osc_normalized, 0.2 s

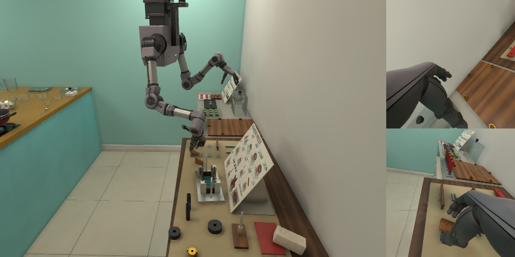R 347 -348 62, -30 -3 -95, 21 97 -10, 46, tips 15 16 124, 23 77 126, 5 77 125, -11 40 66, -27 37 59. L 450 280 336, 0 0 -100, -100 0 0, 96, tips 15 12 123, 26 -105 124, 5 -106 125, -16 -106 122, -40 -102 103. Base. Camera 737 -1590 788, -27 87 -41, 95 30 0

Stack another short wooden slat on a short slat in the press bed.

[0.001, 0.010, -0.021, -0.002, 0.029, 0.095, 0.04, 0.000, 0.000, 0.000, 0.000, 0.000, 0.000, 0.000, 0.000, 0.000, 0.000, 0.000, 0.000, 0.000, 0.000, 0.000, 0.000, 0.000, 0.000, 0.000, 0.000, 0.000, -1.00, 0.000, 0.000, 0.000, 0.000, 0.000, 0.000, 0.000, 0.000, 0.000, 0.000, 0.000, 0.000, 0.000, 0.000, 0.000, 0.000, 0.000, 0.000]
